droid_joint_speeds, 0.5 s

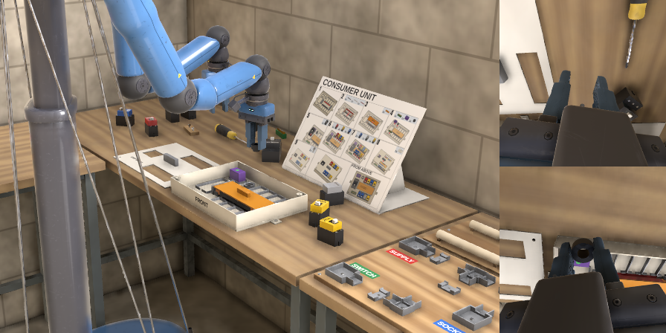R joints -46 23 75 0 -98 -3, 429 141 105, 0 0 -100, 75 -66 0, 28. L joints 35 -5 118 0 -113 72, 336 393 141, 0 0 -100, 96 29 0, 33. Torso joints 775. Base. Camera 196 -2024 850, 9 93 -35, 100 -10 0

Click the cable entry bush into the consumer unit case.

[0.16, -0.42, 0.30, -0.01, 0.12, 0.43, 1.00, 0.01, 0.01, -0.02, 0.00, 0.00, -0.01, 0.65, 0.000, 0.000, 0.000, 0.000]
